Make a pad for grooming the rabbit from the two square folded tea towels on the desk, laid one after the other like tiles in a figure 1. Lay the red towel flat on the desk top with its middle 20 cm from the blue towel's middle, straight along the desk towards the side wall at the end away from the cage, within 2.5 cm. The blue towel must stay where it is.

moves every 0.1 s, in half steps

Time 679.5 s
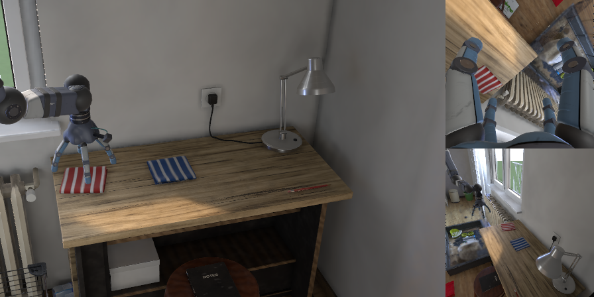C531 R408733609500600500406500467150t500414647i586500647m500586647r414500647e377661560

Rt500501500i503500499m500499500r497500499
Rt500505500i513500494m500496501r487500494
Ri513500494m500484505r487500494
Rt500504500i510500495m500484505r490500495
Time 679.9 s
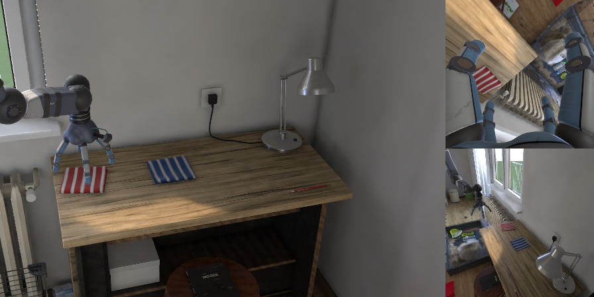C531 R408733609500600500406500467146t500418647i595500643m500581648r405500643e377661560

Ri504500497m500484504r496500497
Rm500484503
Rm500484502
Rm500484501
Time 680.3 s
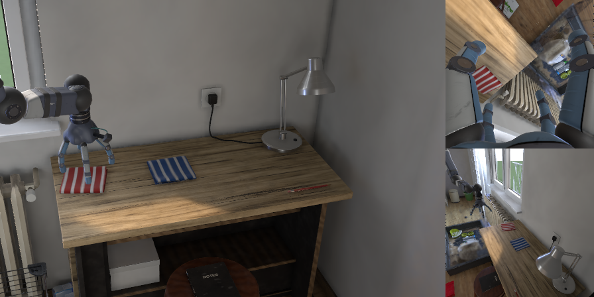C531 R408733609500600500406500467125t500420647i599500640m500560653r401500640e377661560

Rm500484500
Rm500484500
Rm500484499
Rm500484498
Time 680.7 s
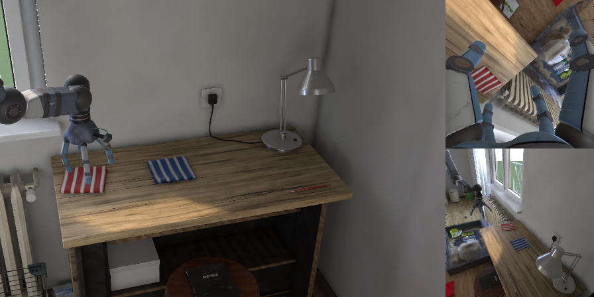C531 R408733609500600500406500467106t500420647i599500640m500542653r401500640e377661560

Rt500499500m500484497
Rt500498500m500484496
R510494503501500498500t500497500m500485496
R541468518501502491500m500485495
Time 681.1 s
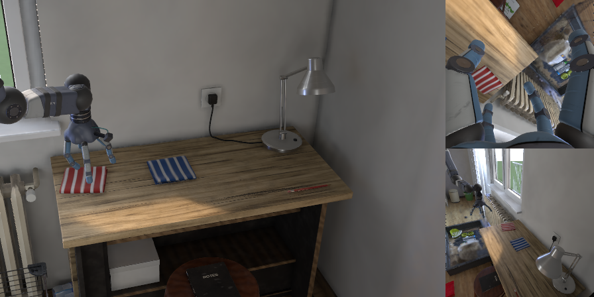C531 R410731610501600501406502467087t500417647i599500640m500521649r401500640e378661560

R588426540503504480500m500485494
R626378558505506473500m500486493e545456541
R642338559506510471500t500499500m500486493e556444550
R636314553505512473500m500487492e556432550
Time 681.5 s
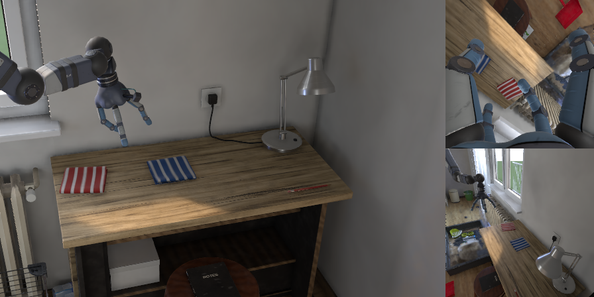C531 R435707620519598503406519472073t500416647i599500640m500506642r401500640e387652568

R607318540506510478500m500487491
R575342527508508484500m500488491
R543390514506506490500m500488490
R518446504m500489490
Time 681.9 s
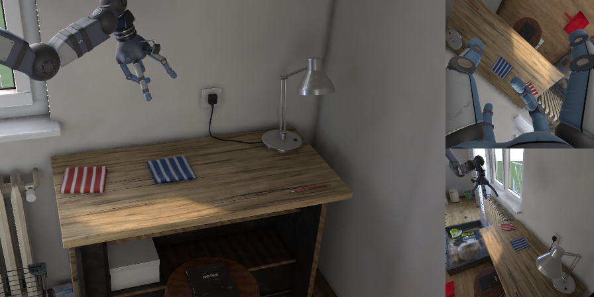C531 R454673626531595507407532479059t500416647i599500640m500491631r401500640e396639576

R504486500m500490489
Rt500501500m500493491
Rt500502500m500495493
Rt500503500m500497494
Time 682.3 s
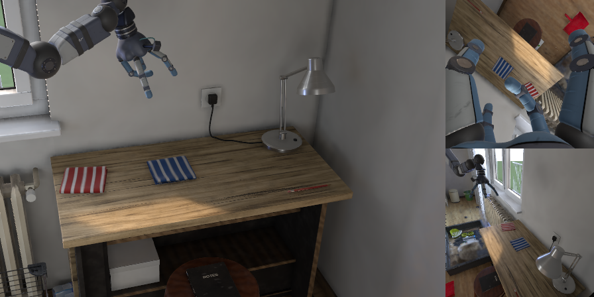C531 R454671627531595507408532480047t500418647i599500640m500480619r401500640e397638577

Rt500503500m500498495
Rm500499495
Rm500499495 B504503499
Rm500499495 B512508497
Rm500500495 B521515496
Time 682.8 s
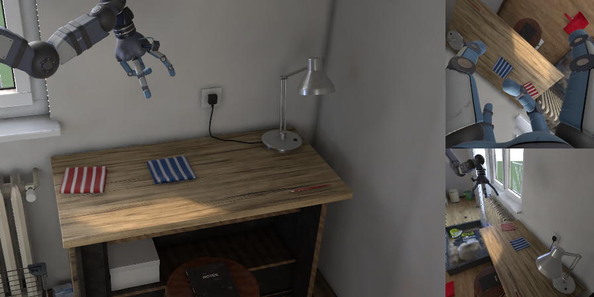C531 R453671628531595506407532480043t500420647i599500640m500478612r401500640e395638578

Rm500500495 B529520494
Rm500500495 B535525492
Rm500500495 B541529491
Rt500501500m500500495 B547533490
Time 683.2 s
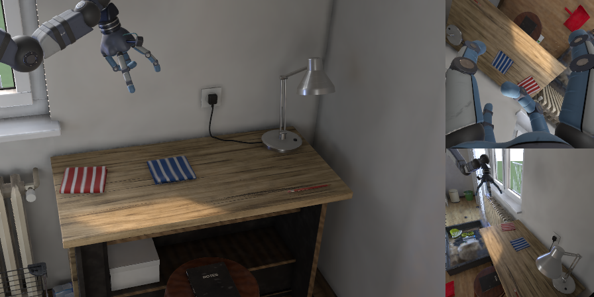C531 R442671635532595506407532482042t500420647i599500640m500478606r401500640e381638588

Rm500500495 B551535489
Rm500500495 B553537489
Rm500500495 B554537489
Rt500500499m500501495 B554537488
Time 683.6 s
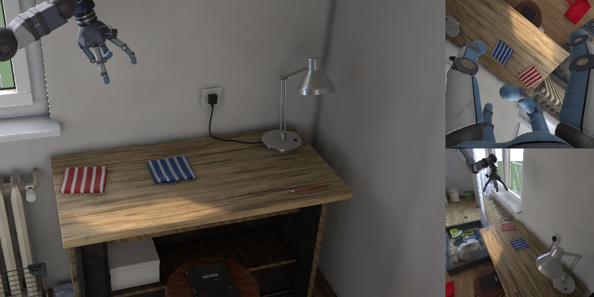C531 R420672650532595505406532485042t500421647i599500640m500478600r401500640e360638603

Rm500501495 B553537488
Rt500500499m500501496 B550535489
Rt500501500 B546532491
B540528492
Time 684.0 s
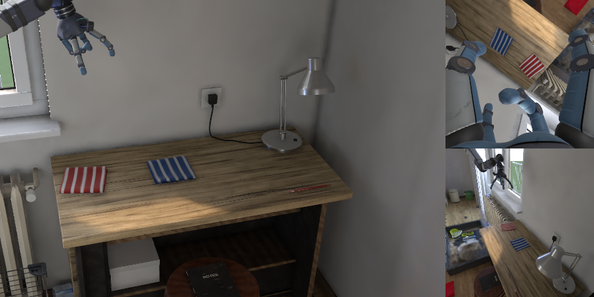C531 R402672664532595504406532488042t500421646i599500640m500479594r401500640e340638619

Rt500502501 B534524492
B527519494
Rt500502500 B520514496
Rt500501500 B512508497
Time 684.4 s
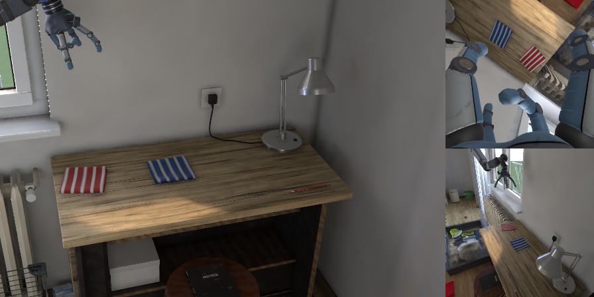C531 R393672671532595503406532490040t500423647i599500640m500479594r401500640e329638628

Rt500498500
Rt500498500
hold
hold
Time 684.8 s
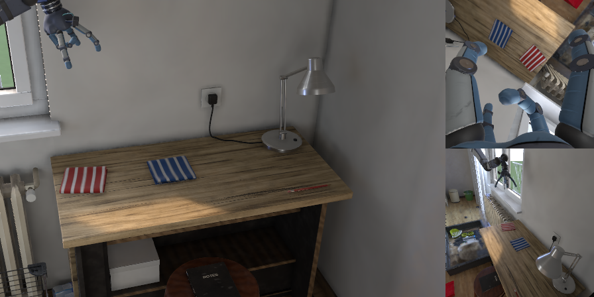C531 R392671672532595503406532490042t500422647i599500640m500479594r401500640e329638629

Rt500501500
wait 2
Rt500499500
R500504500
R500510500e500510500
R500518500e500520500
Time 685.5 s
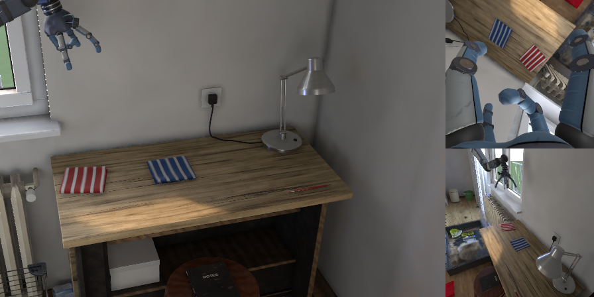C531 R392673672532595503406532490042t500422647i599500640m500479594r401500640e329639629

R500524500t500501500e500526500
R500528500e500530500
R500534500e500536500
R500540500t500499500e500540500
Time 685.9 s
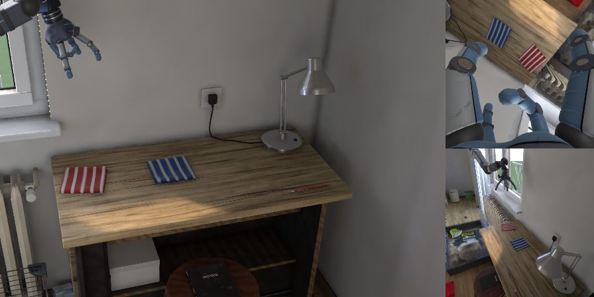C531 R392680672532595503406532490041t500423647i599500640m500479594r401500640e329646629

R500546500e500542500
R500552500e499544497
R500548500t500501500e499542497
R500540500e500540500
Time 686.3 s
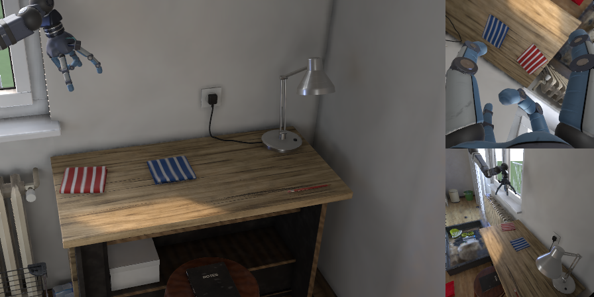C531 R392691672532595503406532490041t500422647i599500640m500479594r401500640e329655629

R500540500e500540500
R500540500e500540500
R500540500t500499500e500540500
R502536501e500538500
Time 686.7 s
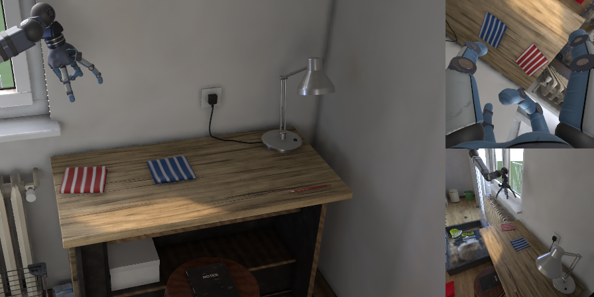C531 R392700672532595503406532490042t500422647i599500640m500479594r401500640e329664629

R500538500e500538500
R500538500e500538500
R500538500t500501500e500538500
R500536500e500538500
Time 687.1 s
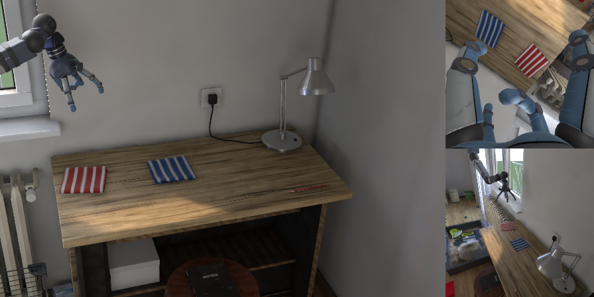C531 R392709672532595503406532490041t500422647i599500640m500479594r401500640e329673629

R500536500t500500499e500538500
R500538500t500501500e500538500
R500538500t500499500e500538500
R500538500e500538500
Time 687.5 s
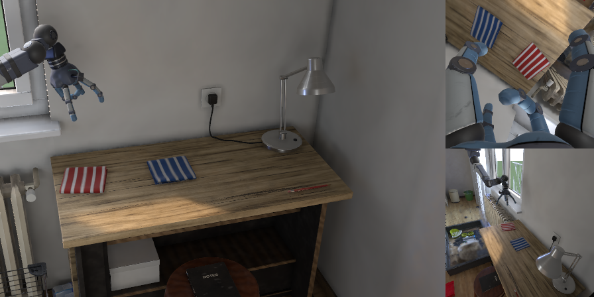C531 R392717672532595503406532490041t500422647i599500640m500479594r401500640e329681629

R500538500e500538500
R500538500t500501500e500538500
R500538500e500538500
R500540500e500538500
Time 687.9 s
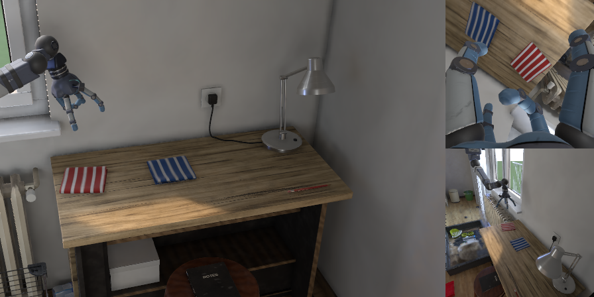C531 R392725672532595503406532490041t500423647i599500640m500479594r401500640e329690629

R500538500e500538500
R500538500t500499500e500538500
R500538500e500538500
R500538500e500538500
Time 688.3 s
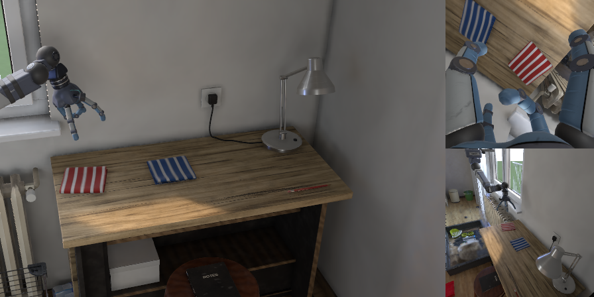C531 R392734672532595503406532490042t500422647i599500640m500479594r401500640e329698629

R500536500e500538500
R500536500t500501500e500538500
R500538500e500538500
R500538500e500538500
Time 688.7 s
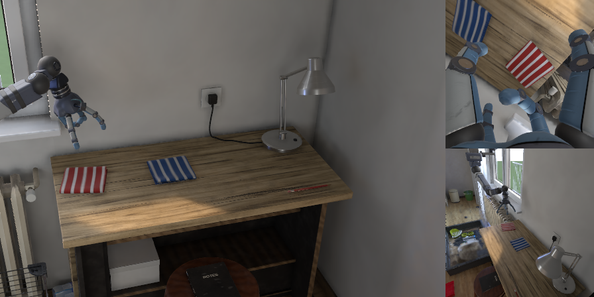C531 R392743672532595503406532490041t500423647i599500640m500479594r401500640e329707629

R500538500t500499500e500538500
R500536500e500538500
R500536500e500538500
R500538500e500538500
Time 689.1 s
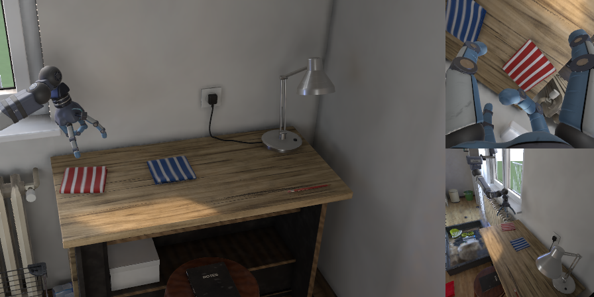C531 R392751672532595503406532490042t500422647i599500640m500479594r401500640e328715629

R500540500t500501500e500538500
R500540500e500538500
R500538500e500538500
R500536500t500499500e500538500
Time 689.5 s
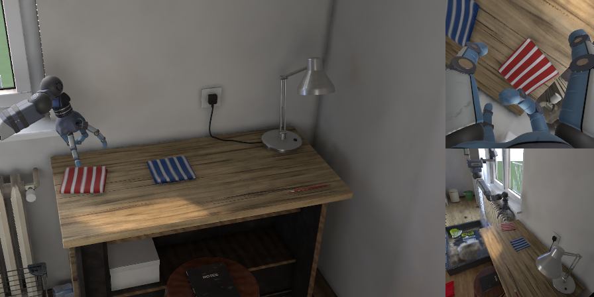C531 R392760672532595503406532490041t500423647i599500640m500479594r401500640e329724629

R500536500e500538500
R500536500e500538500
R500536500e502538501
R500532500t500501500e501538503
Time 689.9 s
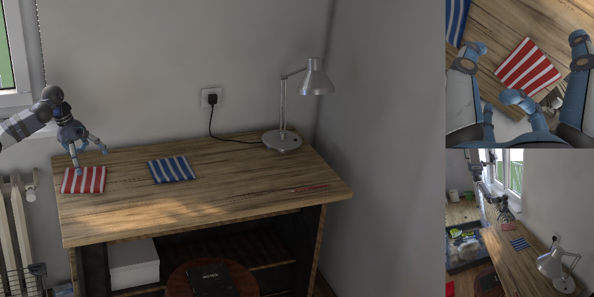C531 R392767672532595503406532490042t500422647i599500640m500479594r401500640e329732629

R500526500e501534503
R500518500t500500499e501524503
R500512500t500501500e500512500
R500508500t500499500e500504500
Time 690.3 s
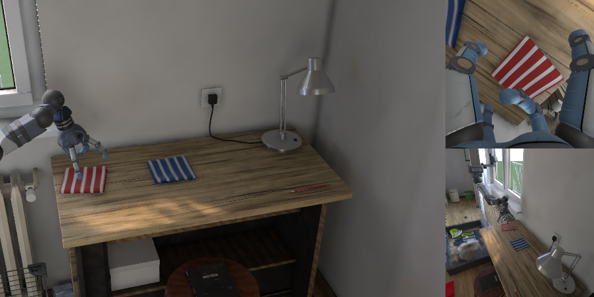C531 R392771672532595503406532490041t500423646i599500640m500479594r401500640e329738629

R500504500
hold
hold
R500502500t500501500
R500508500e500508500
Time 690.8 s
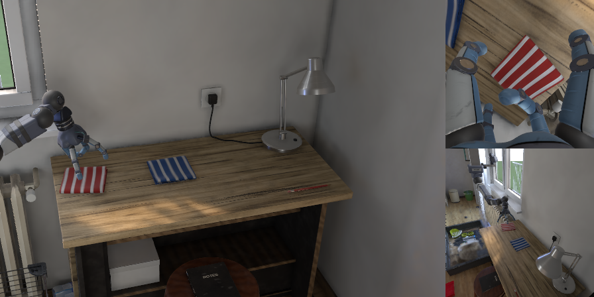C531 R392772672532595503406532490041t500422647i599500640m500479594r401500640e329738629

R500522500e500524500
R500538500t500499500e500538500
R500542500e500542500
R500538500e500538500
